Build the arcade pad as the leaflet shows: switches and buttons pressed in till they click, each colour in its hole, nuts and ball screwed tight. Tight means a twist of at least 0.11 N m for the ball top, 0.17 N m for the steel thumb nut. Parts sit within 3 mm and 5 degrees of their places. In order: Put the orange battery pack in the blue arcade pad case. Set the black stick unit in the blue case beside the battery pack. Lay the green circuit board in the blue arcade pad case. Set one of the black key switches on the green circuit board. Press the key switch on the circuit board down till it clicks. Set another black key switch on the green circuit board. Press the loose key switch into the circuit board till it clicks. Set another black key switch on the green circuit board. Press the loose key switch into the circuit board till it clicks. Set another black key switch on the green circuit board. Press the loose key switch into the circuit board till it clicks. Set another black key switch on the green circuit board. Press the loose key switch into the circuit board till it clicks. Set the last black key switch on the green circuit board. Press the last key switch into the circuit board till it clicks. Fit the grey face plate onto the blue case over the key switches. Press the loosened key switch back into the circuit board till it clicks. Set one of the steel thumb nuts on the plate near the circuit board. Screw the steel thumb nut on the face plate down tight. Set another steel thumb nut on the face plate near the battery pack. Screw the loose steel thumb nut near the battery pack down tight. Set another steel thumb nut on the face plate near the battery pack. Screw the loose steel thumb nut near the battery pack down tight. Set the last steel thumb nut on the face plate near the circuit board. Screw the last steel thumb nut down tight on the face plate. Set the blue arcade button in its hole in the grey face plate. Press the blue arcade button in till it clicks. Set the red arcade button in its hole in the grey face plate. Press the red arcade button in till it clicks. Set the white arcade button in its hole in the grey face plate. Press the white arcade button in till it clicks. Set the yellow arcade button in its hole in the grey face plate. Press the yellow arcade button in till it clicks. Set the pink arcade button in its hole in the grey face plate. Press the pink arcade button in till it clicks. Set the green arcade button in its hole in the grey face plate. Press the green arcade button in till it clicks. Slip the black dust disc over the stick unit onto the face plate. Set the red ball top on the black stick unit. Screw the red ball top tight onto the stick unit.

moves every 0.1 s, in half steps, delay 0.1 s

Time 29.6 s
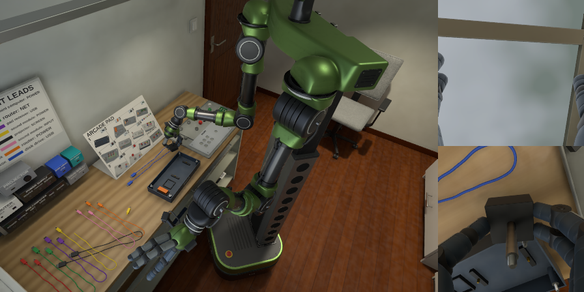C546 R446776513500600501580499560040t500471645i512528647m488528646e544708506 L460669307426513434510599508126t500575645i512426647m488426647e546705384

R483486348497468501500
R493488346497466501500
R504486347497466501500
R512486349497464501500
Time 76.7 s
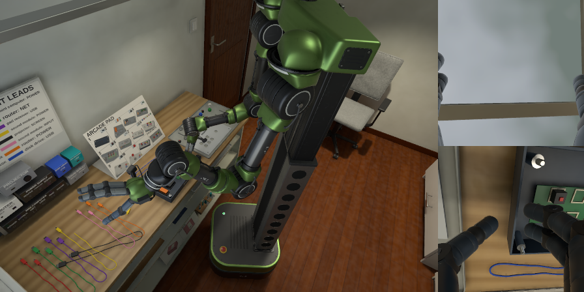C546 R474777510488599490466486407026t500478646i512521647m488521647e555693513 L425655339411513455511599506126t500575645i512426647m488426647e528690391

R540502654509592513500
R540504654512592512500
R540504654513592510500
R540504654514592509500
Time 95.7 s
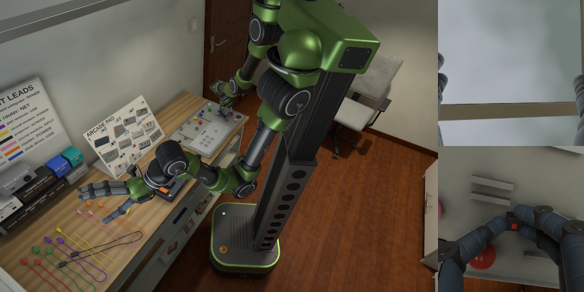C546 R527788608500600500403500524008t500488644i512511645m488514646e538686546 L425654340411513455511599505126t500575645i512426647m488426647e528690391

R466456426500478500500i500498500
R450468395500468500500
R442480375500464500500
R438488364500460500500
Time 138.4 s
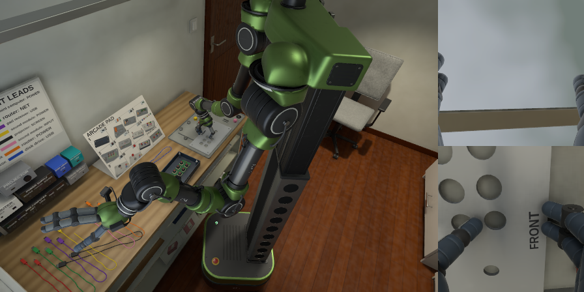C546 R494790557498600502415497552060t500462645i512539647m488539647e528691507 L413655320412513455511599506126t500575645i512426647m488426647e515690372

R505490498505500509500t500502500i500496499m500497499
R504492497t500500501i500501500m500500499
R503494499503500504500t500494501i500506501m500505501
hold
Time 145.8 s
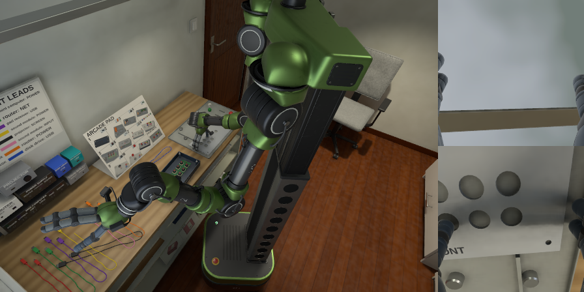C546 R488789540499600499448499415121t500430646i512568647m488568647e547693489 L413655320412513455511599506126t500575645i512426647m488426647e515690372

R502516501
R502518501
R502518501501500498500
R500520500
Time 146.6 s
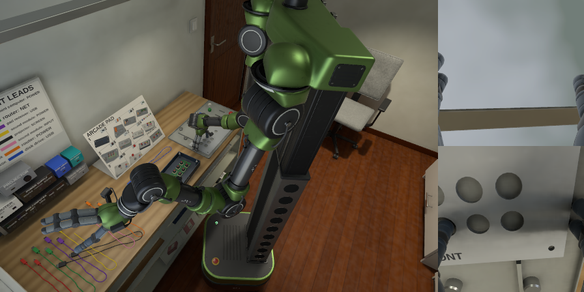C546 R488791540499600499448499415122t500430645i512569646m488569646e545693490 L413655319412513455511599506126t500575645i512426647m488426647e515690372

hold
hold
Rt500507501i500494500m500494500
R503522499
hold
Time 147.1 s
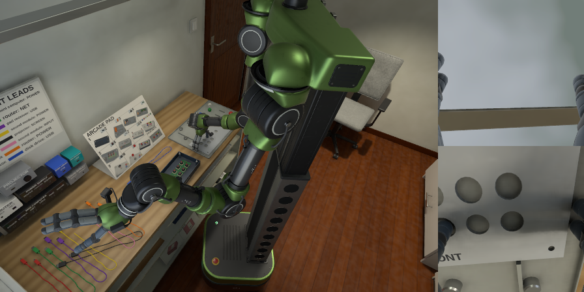C546 R488791540499600499448499415122t500430644i512569645m488569646e545693490 L413655319412513455511599506126t500575645i512426647m488426647e515690372

Rt500511503i500492502m500492502
Rt500523504i500482504m500483504
Rt500533504i500475505m500475505
Rt500530504i500477504m500477504
Rt500522503i500481503m500481503
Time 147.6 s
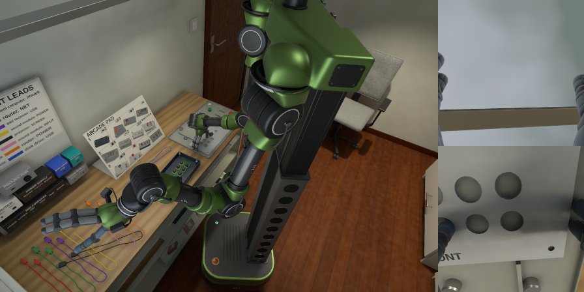C546 R488791540499600499448499415114t500435645i512566646m488567646e544693490 L413655319412513455511599506126t500575645i512426647m488426647e515690372

Rt500515503i500486503m500486503
Rt500510502i500490502m500490502
Rt500508502i500492502m500492502
Rt500507502
Rt500506502i500493502m500493502
Rt500505501i500494501m500494501
Rt500504501i500495501m500495501
hold
R504522500
R504518500t500504502m500496502
R504512500500500500500i500495502
R502508501
R502504501t500503501
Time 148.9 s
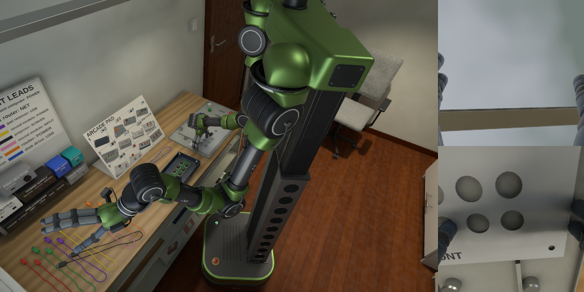C546 R488791540500600500448499415115t500435645i512566645m488567645e545693490 L413655319412513455511599506126t500575645i512426647m488426647e515690372

R502502501t500506502i500493502m500493502
Rt500509502i500491502m500491502
hold
hold
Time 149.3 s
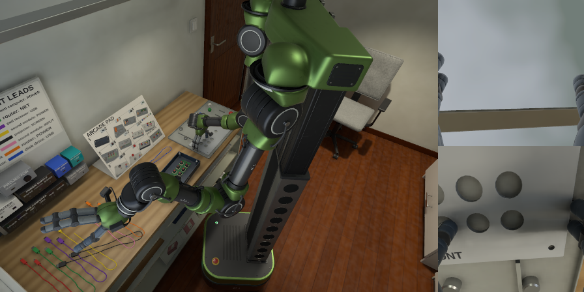C546 R488791540500600500448499415113t500435645i512566646m488566646e545693490 L413655320412513455511599506126t500575645i512426647m488426647e515690372

R502500501
hold
R502498501501500503500
R502498501
hold
R502498501m500493501
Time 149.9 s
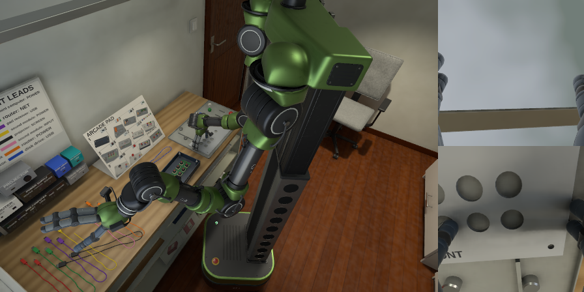C546 R488791540499600500448499415112t500436645i512565646m488565646e546693490 L413654320412513455511599506126t500575645i512426647m488426647e515690372

hold
hold
hold
hold
R504484500t500504501i500496501m500497501
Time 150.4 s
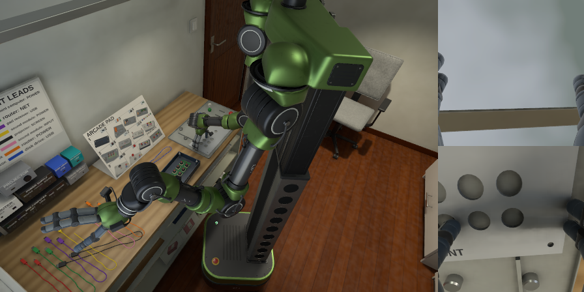C546 R488790540498600500448499415107t500438646i512563646m488562646e546693490 L413655320412513455511599506126t500575645i512426647m488426647e515690372

R506466501500506500500t500497501i500503501m500503501
R510458507500526500500t500488500i500510500m500510500
R516460514500550500500t500489500i500511500
R521472521500570500500t500490498i500509499m500509499
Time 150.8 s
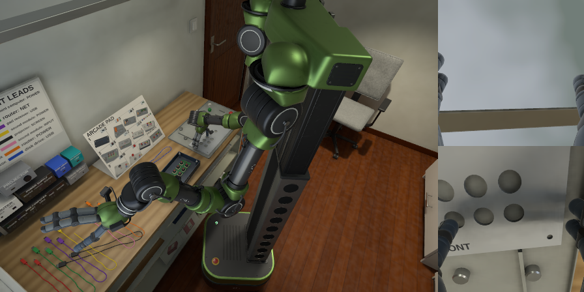C546 R488786541498600500442499418119t500432647i512568647m488568647e548692489 L413655320412513455511599506126t500575645i512426647m488426647e515690372

R524482525500582500500t500495499m500505500
R524490525498584499500
R525494523498580499500
R520496518498566499500
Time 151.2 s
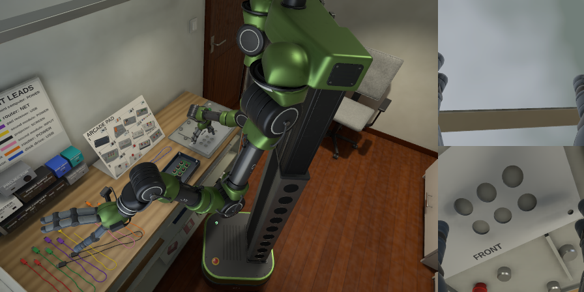C546 R492783544498600501413499450126t500425645i512574646m488575647e544693490 L413655320412513455511599506126t500575645i512426647m488426647e515690372

R517496515499552497500
R511496510499532497500
hold
hold
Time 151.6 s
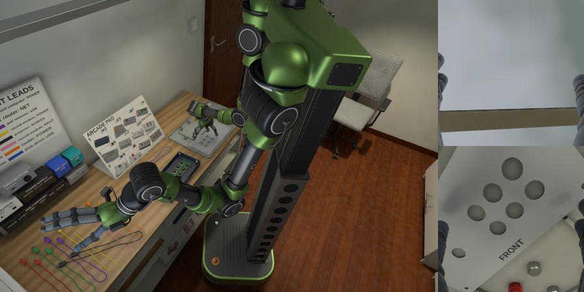C546 R494782546499600500403499475126t500425645i512574646m488574647e540693492 L413654320412513455511599506126t500575645i512426647m488426647e515690372

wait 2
Rt500499499i500501499m500501499
Rt500491496i500509496m500509496
Rt500481489i500519490m500519489
Rt500476484i500524485m500524484
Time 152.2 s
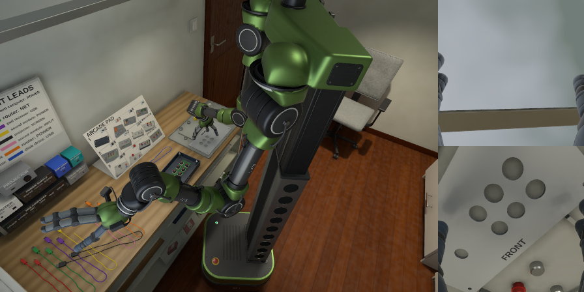C546 R494782547500600500403500477126t500423644i512576645m488576646e540693493 L413655320412513455511599506126t500575645i512426647m488426647e515690372

Rt500481485i500520485m500520485
Ri500512490
hold
hold
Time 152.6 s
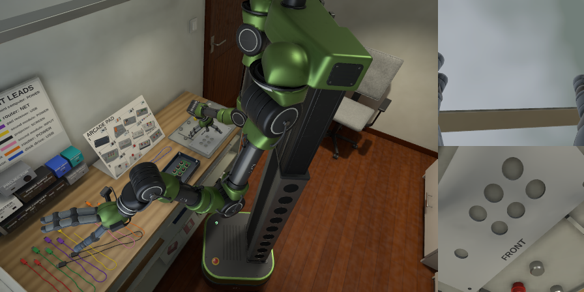C546 R494782547500600500403500477126t500399628i512600630m488600630e540693493 L413655320412513455511599506126t500575645i512426647m488426647e515690372

hold
R505500503500512500500t500509506i500490506m500491506
R508502506500524500500t500513509i500487508m500487508
R514502513500542500500t500513509i500487508m500487508
R516502517500556500500t500506505i500494504m500494504
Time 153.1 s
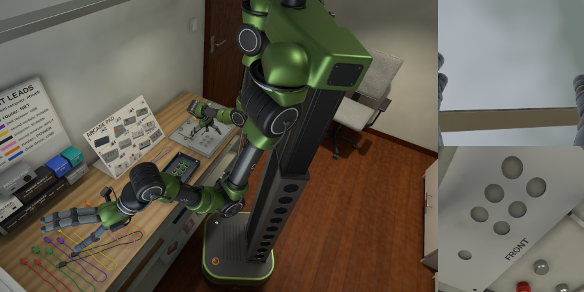C546 R495782547500600500401500484126t500409635i512591636m488591636e539693493 L413655320412513455511599506126t500575645i512426647m488426647e515690372

R522502519500568500500t500507504i500494503m500496502
R524502520500574500500t500503502i500498502m500497502
R523502522498574499500t500507504i500496503m500495503
R522502519498568499500t500515507i500490505m500489506
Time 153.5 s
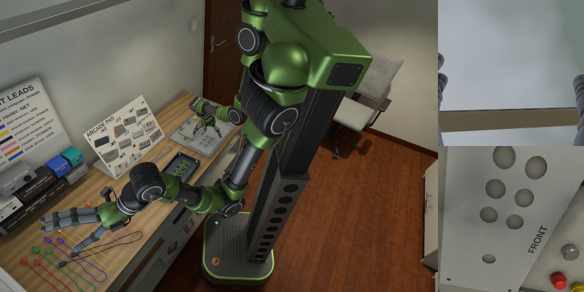C546 R497783550499600501402499520126t500415640i512586639m488585639e536693496 L413655320412513455511599506126t500575645i512426647m488426647e515690372

R518502518498558499500t500501501i500498501m500499501
R514502513500546500500t500495497
R510500507
R505500503500514500500
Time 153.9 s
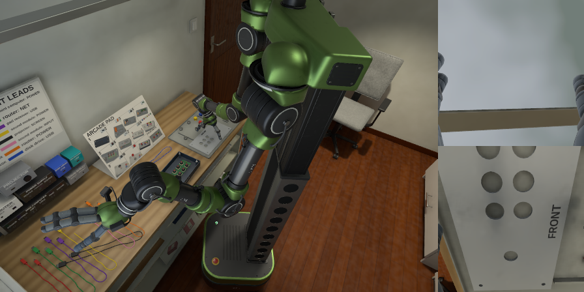C546 R500783553500600500413500549126t500418641i512582641m488582641e534693499 L413655320412513455511599506126t500575645i512426647m488426647e515690372

hold
Ri500501500
R502498501
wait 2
R502510501i500498501m500499501
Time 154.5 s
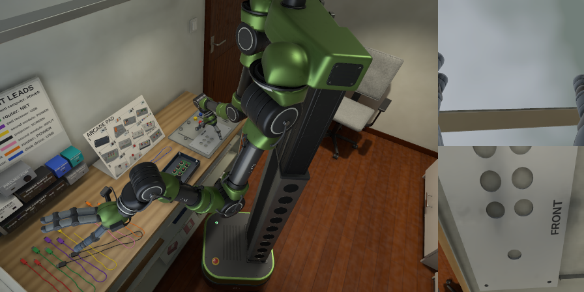C546 R500783553500600500415500552126t500415639i512584641m488583641e534693500 L413655320412513455511599506126t500575645i512426647m488426647e515690372

R501520503t500507503i500493503m500494503
R499528502t500501500i500498501m500499501
R500532500t500508504i500493503m500493503
R501532498t500514506i500488505m500488505
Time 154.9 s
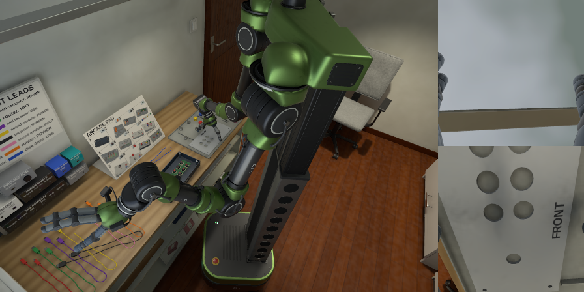C546 R500786553500600500415500552126t500418641i512580642m488581643e533692501 L413655320412513455511599506126t500575645i512426647m488426647e515690372

R503528499t500518506i500485505m500485505
R502524501t500496499i500504499m500504499
R502522501t500491498i500507498m500507498
R503522499t500484494i500514495m500514495
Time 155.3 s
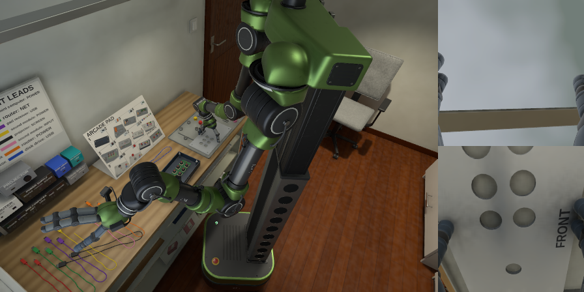C546 R500790553500600500415500552126t500428645i512573646m488573646e532692503 L413655320412513455511599506126t500575645i512426647m488426647e515690372

R503524499t500488494i500509496m500508496
R503522499500500500500t500492496i500504498m500504498
R503520499t500497498i500501499m500501499
hold
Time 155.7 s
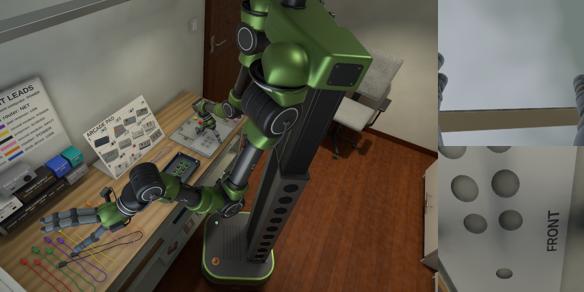C546 R500792554501600500415501552126t500413639i512583642m488582642e530692505 L413655320412513455511599506126t500575645i512426647m488426647e515690372

Rt500500499
Rt500501501
Rt500502501
Rt500504502i500497501m500496501
Rt500511505i500492503m500492503
R506514496t500515507i500489505m500489505
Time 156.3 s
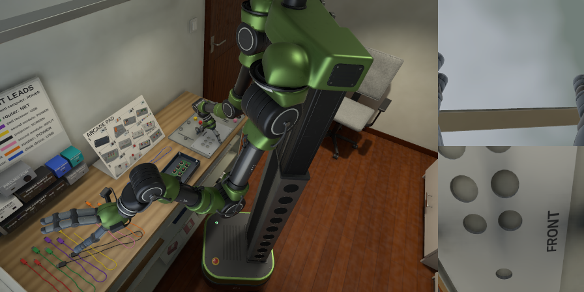C546 R500792554501600500415501552126t500413638i512582641m488582642e529692506 L413655319412513455511599506126t500575645i512426647m488426647e515690372

R506500496500500504500t500521509i500485507m500485507
R504484497503500508500t500524510i500482507m500482507
R488472507508500515500t500523509i500483506m500483506
R468468520514500522500t500496499i500508497m500508497
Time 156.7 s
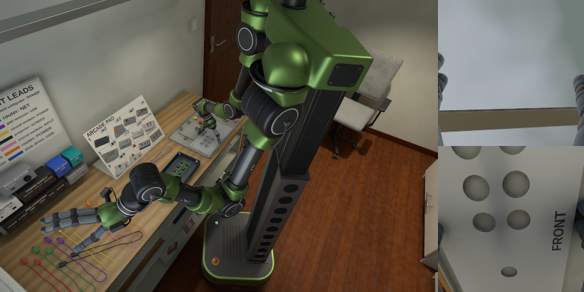C546 R500791553500600500415500552126t500424644i512571646m488571646e531692504 L413655320412513455511599506126t500575645i512426647m488426647e515690372

R453470529517500526500t500488496i500515494m500515494
R460478523t500484493i500514494m500514494
R476488513t500494497i500505497
Rt500500499m500501499
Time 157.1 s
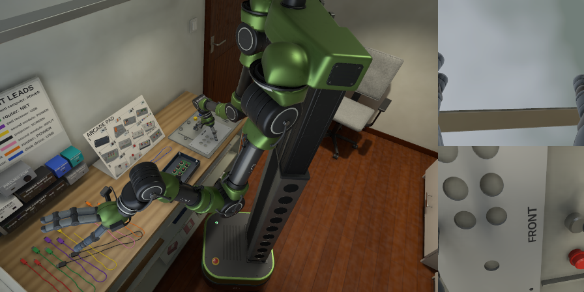C546 R493786557489599507415487552126t500415641i512582642m488582642e533693501 L413654320412513455511599506126t500575645i512426647m488426647e515690372

R497498501501500503500
hold
hold
R486498511501500503500
R473496520504500506500
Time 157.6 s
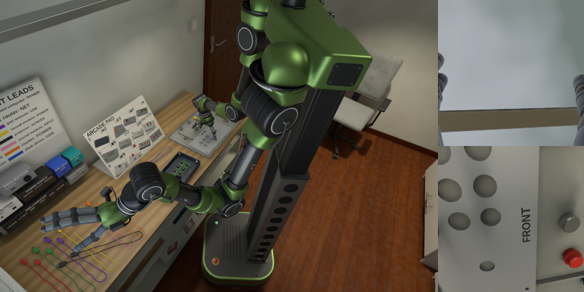C546 R492786557488599508416486552126t500417640i512582642m488582642e533693501 L413654320412513455511599506126t500575645i512426647m488426647e515690372

R467498524
R473502520504500506500
R483508512
R493514506
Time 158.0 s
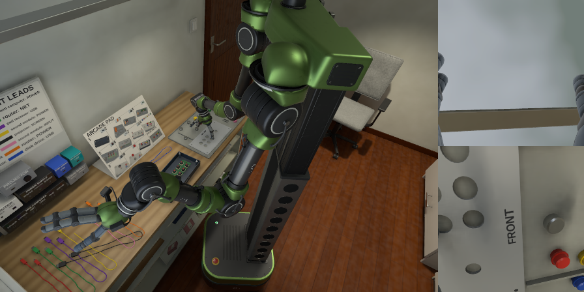C546 R488786561485598509416482551126t500417640i512582642m488582642e531692503 L413655320412513455511599506126t500575645i512426647m488426647e515690372

R497514501
R499510502
R497506501
R496502505
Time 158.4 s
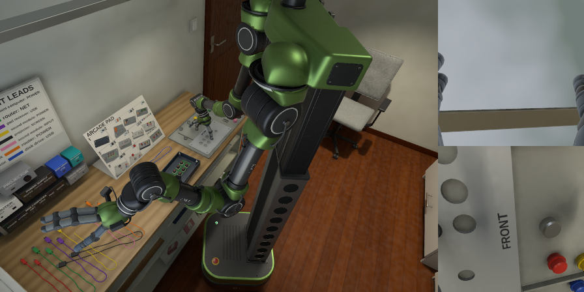C546 R487788561484598510416481551126t500417640i512582642m488582642e530692505 L413654320412513455511599506126t500575645i512426647m488426647e515690372

R493500506
Rt500501501
R496500503
hold
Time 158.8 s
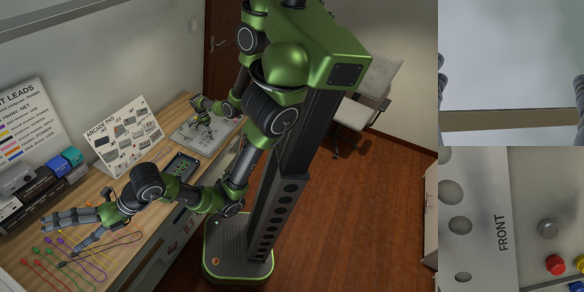C546 R486788562484598510416482551126t500415640i512582642m488582642e529692506 L413655320412513455511599506126t500575645i512426647m488426647e515690372

R500500500
R503496499t500503502
R505486498t500504502
R506478496
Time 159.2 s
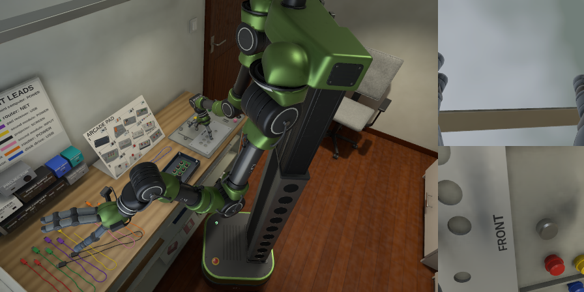C546 R486788562484598510416482551126t500415640i512582642m488582642e529692506 L413655320412513455511599506126t500575645i512426647m488426647e515690372

R512478493498500499500
R521484488497500496500t500501500
R536494480494500490500t500499499
R549504472490500484500
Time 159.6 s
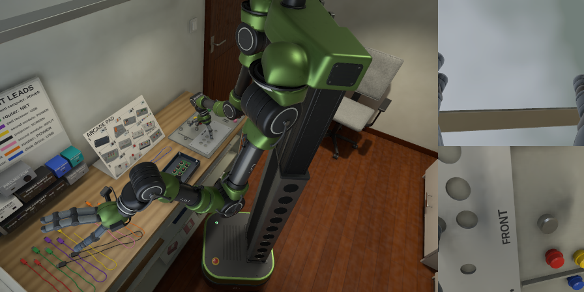C546 R487785561485598509416483551126t500419642i512582642m488582642e530692504 L413655320412513455511599506126t500575645i512426647m488426647e515690372

R558514466487500481500
R560518462488500479500t500499500
R553516468491500482500
R538512476493500488500
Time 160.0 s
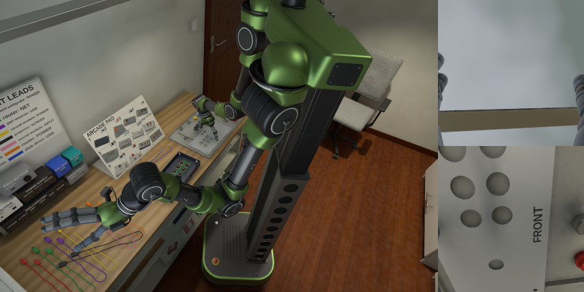C546 R496787555495600503415494552126t500417641i512582642m488582642e532692502 L413655320412513455511599506126t500575645i512426647m488426647e515690372

R522506486
R512504494497500496500
hold
hold
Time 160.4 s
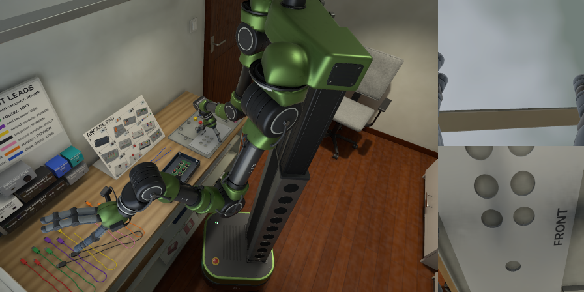C546 R500788553499600500415499552126t500417641i512582642m488582642e532692502 L413655320412513455511599506126t500575645i512426647m488426647e515690372

hold
R503504499
R503510499
R503514499
R502514501
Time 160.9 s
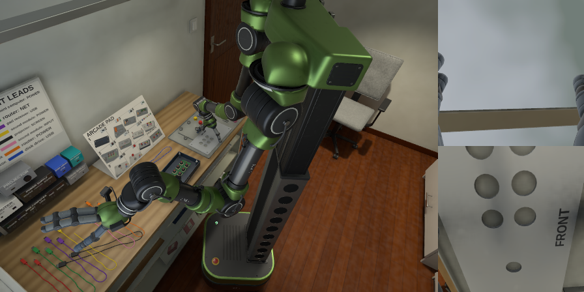C546 R500789553500600500415500552126t500417641i512582642m488582642e532692502 L413655320412513455511599506126t500575645i512426647m488426647e515690372

R502514501
R502512501
R501512498
R501510498
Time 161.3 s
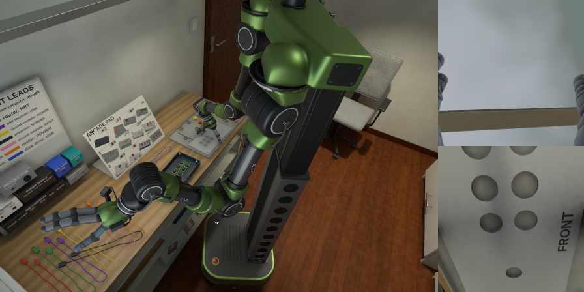C546 R500791553500600500415500552126t500416641i512582642m488582642e531692503 L413655320412513455511599506126t500575645i512426647m488426647e515690372

R501512498499500497500
R503512499
hold
Rt500502501
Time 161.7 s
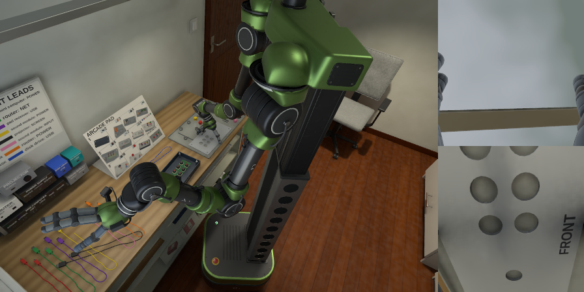C546 R500792553501600500415501552126t500416640i512582641m488583641e530692505 L413655320412513455511599506126t500575645i512426647m488426647e515690372

Ri500499501m500499501
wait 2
Rt500501500i500495503m500495503
Rm500494503
hold
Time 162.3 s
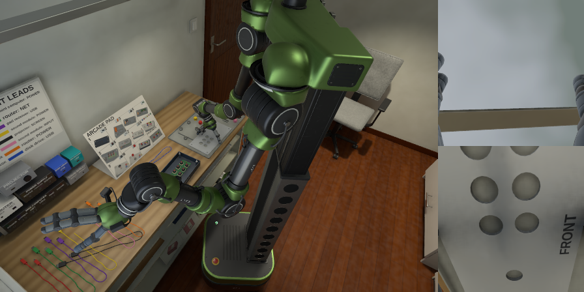C546 R500792553501600500415500552126t500416640i512583642m488583642e530692505 L413655319412513455511599506126t500575645i512426647m488426647e515690372

Rt500499499i500494503m500494503
Rt500499499i500494503
Rt500498499
Rt500498499m500495503
